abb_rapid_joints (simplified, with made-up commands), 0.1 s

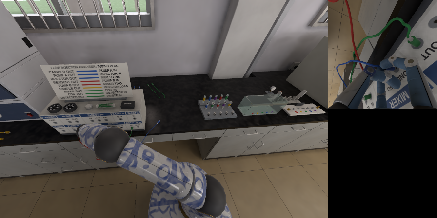R joints -68 58 -14 72 -21 40 78, 471 490 42, 47 -3 -88, 88 -3 47, 14, tips 0 28 101, 8 -1 128, -8 0 129. Torso joints 543. Base. Head -5 47. Camera 19 144 747, 68 -6 -73, -9 -100 0
MoveAbsJ [-67.6,57.5,-14.3,72.0,-20.5,40.4,77.8], v10, fine, tool0;
g_MoveTo 13.6;
Set_thumb [0.0,28.4,101.5];
Set_index [8.3,-1.0,128.0];
Set_middle [-7.7,-0.4,128.8];
Set_torso [543.4];
Set_base [0.0,0.0,0.0];
Set_head [-5.0,47.0];

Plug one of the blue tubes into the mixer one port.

MoveAbsJ [-67.0,57.8,-14.1,71.5,-20.5,40.4,77.2], v30, fine, tool0;
g_MoveTo 11.2;
Set_thumb [0.0,28.3,101.5];
Set_index [-6.5,-0.9,117.7];
Set_middle [5.4,-1.6,120.5];
Set_base [-0.1,0.0,0.0];
